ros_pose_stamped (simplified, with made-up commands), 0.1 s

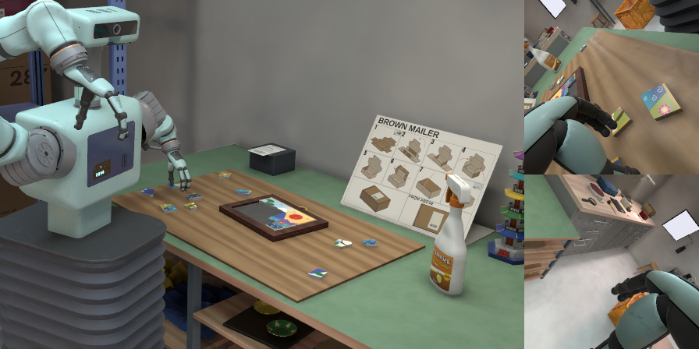R 361 -393 536, 0 0 -100, 100 0 0, 81, tips 13 -10 103, 18 89 104, 3 90 105. L -65 538 67, 1 0 -100, -94 34 -1, 51, tips 13 -8 105, 18 -71 105, 3 -71 105. Base. Camera 1137 -1366 874, -40 86 -32, 90 44 5
right_pose: {position: {x: 0.3612, y: -0.3926, z: 0.5359}, orientation: {x: 0.708, y: 0.707, z: 0.001, w: 0.002}}
right_gripper: {position: 0.0806}
right_thumb: {thumb_x: 0.0126, thumb_y: -0.0104, thumb_z: 0.1033}
right_index: {index_x: 0.0178, index_y: 0.0890, index_z: 0.1043}
right_middle: {middle_x: 0.0034, middle_y: 0.0896, middle_z: 0.1053}
left_pose: {position: {x: -0.0647, y: 0.5375, z: 0.0670}, orientation: {x: -0.572, y: 0.820, z: -0.003, w: 0.002}}
left_gripper: {position: 0.0508}
left_thumb: {thumb_x: 0.0125, thumb_y: -0.0077, thumb_z: 0.1047}
left_index: {index_x: 0.0177, index_y: -0.0710, index_z: 0.1055}
left_middle: {middle_x: 0.0032, middle_y: -0.0711, middle_z: 0.1054}
base: {forward: 0.0000, left: 0.0000, turn_left: 0.000}

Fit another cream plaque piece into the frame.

right_pose: {position: {x: 0.3613, y: -0.3925, z: 0.5361}, orientation: {x: 0.708, y: 0.707, z: 0.000, w: 0.001}}
left_pose: {position: {x: -0.1004, y: 0.5382, z: 0.0637}, orientation: {x: -0.637, y: 0.771, z: -0.003, w: 0.000}}
left_gripper: {position: 0.0507}
left_thumb: {thumb_x: 0.0126, thumb_y: -0.0074, thumb_z: 0.1047}
left_index: {index_x: 0.0177, index_y: -0.0715, index_z: 0.1055}
left_middle: {middle_x: 0.0033, middle_y: -0.0713, middle_z: 0.1054}
base: {forward: -0.0002, left: -0.0001, turn_left: 0.000}
